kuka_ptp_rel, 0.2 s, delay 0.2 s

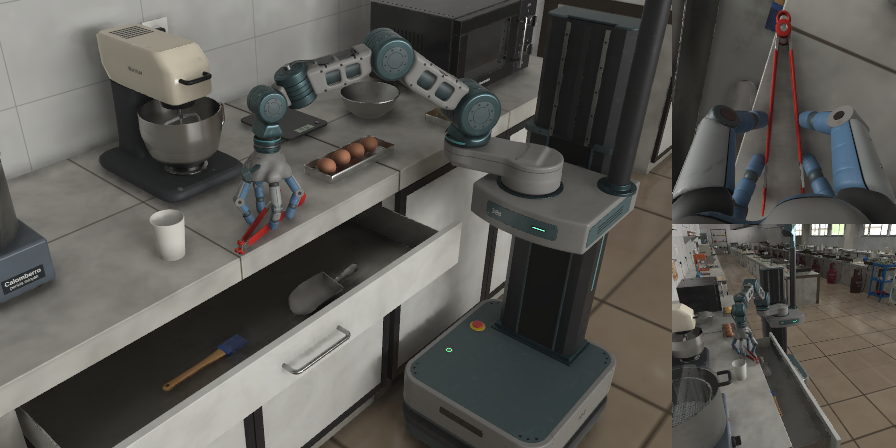R joints 75 -46 47 65 -10 63 95, 567 -379 202, 10 4 -99, -41 -91 -7, 70, tips 0 -40 158, 39 0 158, 0 50 158, -51 0 157. Torso joints 518. Camera 1491 689 1024, -63 -58 -52, -68 74 0

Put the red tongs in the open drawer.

GRIP(1.3)
SET_thumb({thumb_x 0.0, thumb_y 11.9, thumb_z -6.5})
SET_index({index_x -17.4, index_y 0.0, index_z -11.7})
SET_middle({middle_x 0.0, middle_y -17.3, middle_z -9.8})
SET_ring({ring_x 17.6, ring_y 0.0, ring_z -9.8})
